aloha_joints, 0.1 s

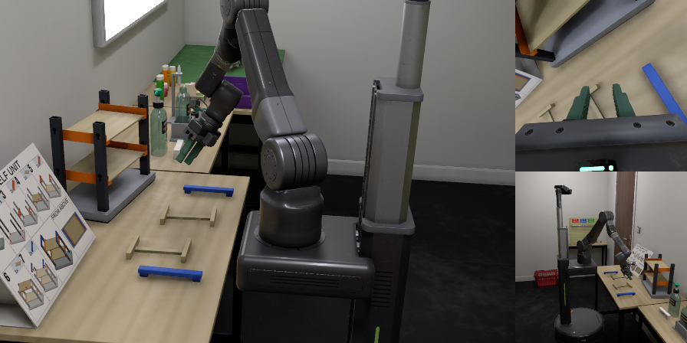R joints 62 52 77 44 52 -57, 389 -452 919, 53 17 -83, -42 -80 -43, 34. Torso joints 525. Base. Camera 36 1462 1669, 7 -92 -37, -100 -8 3
[1.074, 0.914, 1.345, 0.760, 0.913, -0.989, 0.31, 0.525, 0.000, 0.000, 0.000]

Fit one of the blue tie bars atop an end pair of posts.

[1.048, 0.952, 1.308, 0.461, 0.876, -0.991, 0.31, 0.525, 0.000, 0.000, 0.000]
